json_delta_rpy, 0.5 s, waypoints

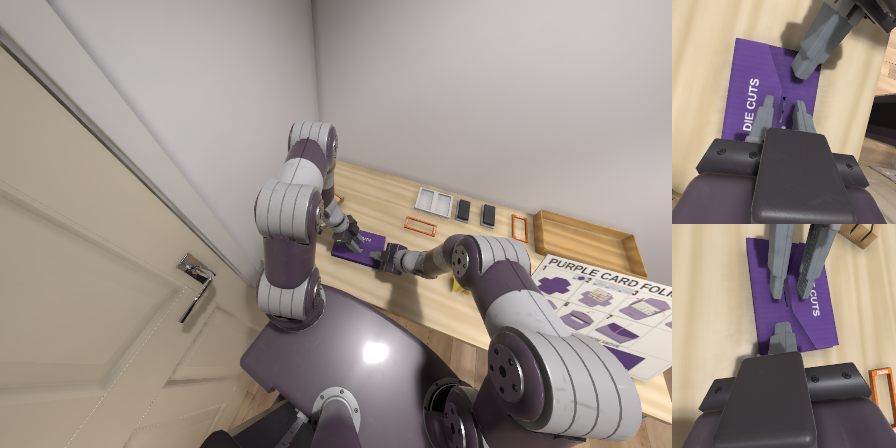R 368 122 819, 9 70 -71, 89 27 37, 0. L 366 190 825, 14 -54 -83, -96 -29 2, 30. Base. Camera -1 40 1582, 44 30 -84, 56 -83 0

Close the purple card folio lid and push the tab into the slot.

{"right": {"position": {"x": -1.5, "y": 0.0, "z": -4.8}, "rotation": {"roll": -0.4, "pitch": 0.1, "yaw": 0.1}}, "left": {"position": {"x": -2.3, "y": -0.1, "z": -2.2}, "rotation": {"roll": -0.3, "pitch": 0.5, "yaw": 0.0}}, "base": {"forward": 0.0, "left": 0.1, "turn_left": 0.0}}
